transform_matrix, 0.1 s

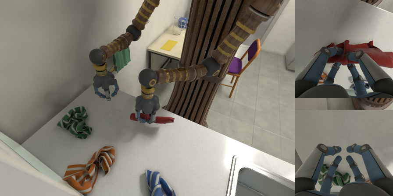R 573 -343 998, 0 0 -100, 60 80 0, 30, tips 0 -25 179, 25 0 178, 0 25 179, -25 0 178. L 561 -38 998, 6 4 -100, -93 36 -4, 12, tips 0 9 177, 20 5 178, -4 -23 179, -18 -3 178. Camera 936 250 1701, -53 -40 -75, -61 79 0
right matrix: -0.800 0.600 0.000 0.573 0.600 0.800 0.000 -0.343 0.000 0.000 -1.000 0.998; gripper: 0.030; thumb: 0.000 -0.025 0.179; index: 0.025 0.000 0.178; middle: 0.000 0.025 0.179; ring: -0.025 0.000 0.178
left matrix: -0.360 -0.931 0.055 0.561 -0.931 0.362 0.035 -0.038 -0.053 -0.039 -0.998 0.998; gripper: 0.012; thumb: 0.000 0.009 0.177; index: 0.020 0.005 0.178; middle: -0.004 -0.023 0.179; ring: -0.018 -0.003 0.178

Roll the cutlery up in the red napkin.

right ring: -0.025 0.000 0.179
left matrix: -0.267 -0.961 0.074 0.559 -0.961 0.271 0.057 -0.011 -0.075 -0.056 -0.996 0.999; gripper: 0.000; thumb: 0.000 0.005 0.175; index: 0.009 0.000 0.173; middle: 0.000 -0.013 0.174; ring: -0.009 0.000 0.174
